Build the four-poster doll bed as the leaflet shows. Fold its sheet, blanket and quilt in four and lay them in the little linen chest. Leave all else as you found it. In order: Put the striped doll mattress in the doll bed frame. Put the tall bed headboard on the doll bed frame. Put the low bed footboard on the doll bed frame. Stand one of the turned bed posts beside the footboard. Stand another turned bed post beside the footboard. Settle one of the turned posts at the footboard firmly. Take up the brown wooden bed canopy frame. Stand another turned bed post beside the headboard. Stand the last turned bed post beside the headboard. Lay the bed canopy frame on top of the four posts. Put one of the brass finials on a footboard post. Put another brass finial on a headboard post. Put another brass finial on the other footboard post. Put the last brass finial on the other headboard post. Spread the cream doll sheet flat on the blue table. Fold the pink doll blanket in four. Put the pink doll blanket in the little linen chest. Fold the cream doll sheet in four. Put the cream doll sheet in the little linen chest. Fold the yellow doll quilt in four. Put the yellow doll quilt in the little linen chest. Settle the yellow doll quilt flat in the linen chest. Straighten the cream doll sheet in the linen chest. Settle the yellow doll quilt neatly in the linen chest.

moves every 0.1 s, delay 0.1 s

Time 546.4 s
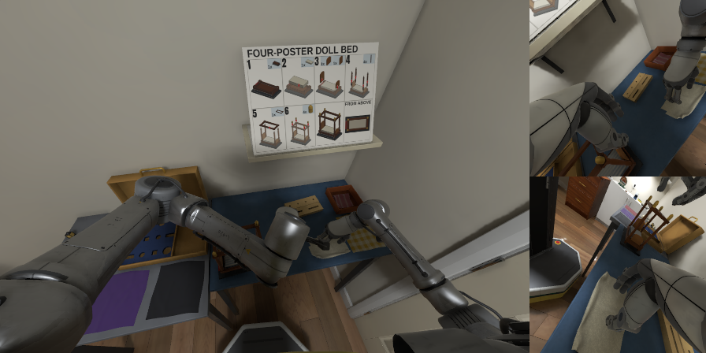C546 R572687333501600500400501500047t514521634i526584635m507584635r490543570e614633250 L519641320500600500486500401033t515474635i525425636m507425635r489457572e430595321 E496545

R509496497500518501500t500498500r500500501
R509496497500518500500t500500501r500500501 L500500499
R510496497500518500500t500502500i500499500m500499500 L504503499
R510496497500518500500t500508499i500497500m500497500r500500498 L510506499t500499500i500501500m500501500
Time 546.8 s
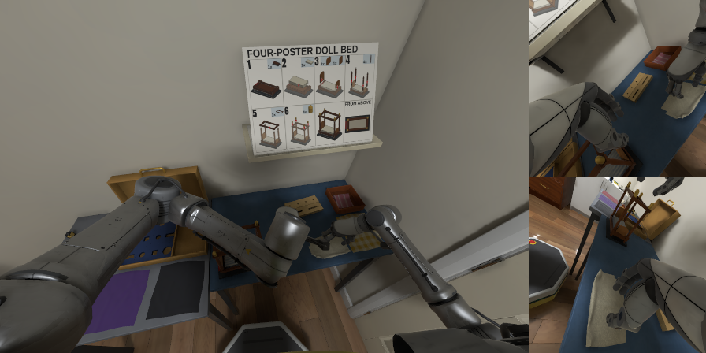C546 R575685332500600499403500525046t514520634i525582635m507582635r489543571e613634242 L519642321500600500486500401033t515474635i525425636m507425635r489457572e431596321 E496545

R510497497500518500500t500501500i500498500m500498500r501500500 L517510499500499499500e517504500
R509498497500518500500t500504500i500498500m500498500r500500499 L523513499500498499500
R509499497499518500500t500498500r500500501 L526516500500498500500
R509498497500517500500t500499500i500499500e487507484 L528517500500498500500
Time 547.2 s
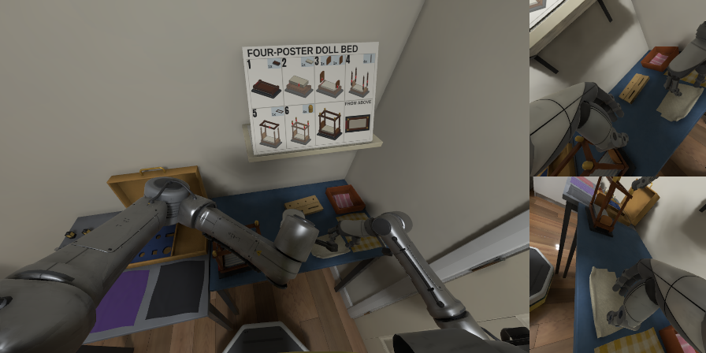C546 R580684331499600499413500549038t514525634i525580635m507580635r489543570e611636235 L527646321500600500488500401031t515473635i525426636m507426635r489457572e440598320 E496545

R508500496500517501500t500501500 L527519499500498499500
R507501496500518501500t500507499i500497500m500498500r500500499 L526521499500498499500
R507502495499518501500t500501500r500500501 L524524499501498499500
R507502496499518501500t500503500m500498500r499500500 L522525500501498498500e521510491
